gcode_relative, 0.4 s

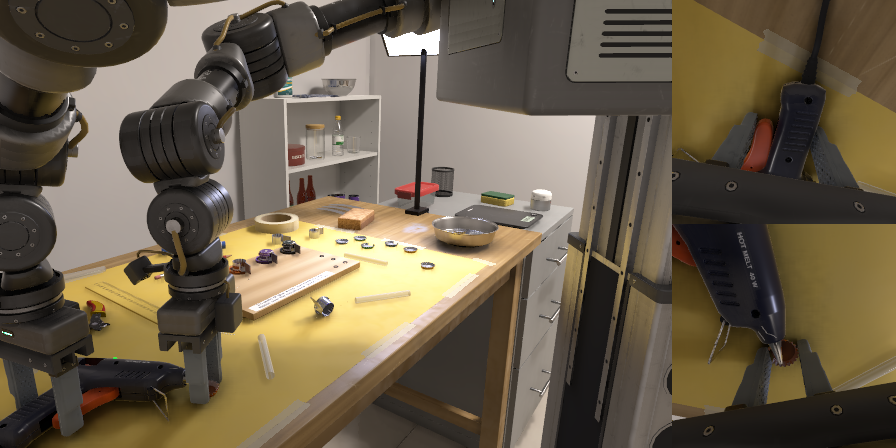R 441 72 13, 0 0 -100, -16 -99 0, 29. L 594 133 19, 0 0 -100, 91 -41 0, 56. Base. Camera 291 580 357, -1 -96 -28, -100 1 0

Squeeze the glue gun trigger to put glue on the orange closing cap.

T1 G91 G1 X0.9 Y0.0 Z-0.2 A0.0 B0.0 C0.0 S26.7
T2 G91 G1 X3.9 Y-1.4 Z-0.1 A-0.1 B0.0 C-0.6 S43.9
